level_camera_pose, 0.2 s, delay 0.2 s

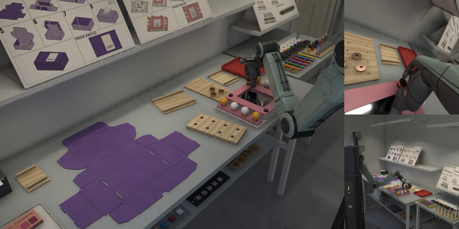R 349 774 1377, 0 100 2, -5 -2 100, 22, tips 21 28 129, 22 85 131, 8 52 84, -13 50 73. Base. Camera 1623, -1 57 82, 100 2 0
R587694594500600502495498600022t500500500i500500500m500500500r500500500 B500500500

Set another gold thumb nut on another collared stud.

R587690594500600502496498600021t501500500i500501500m500500505r500498506
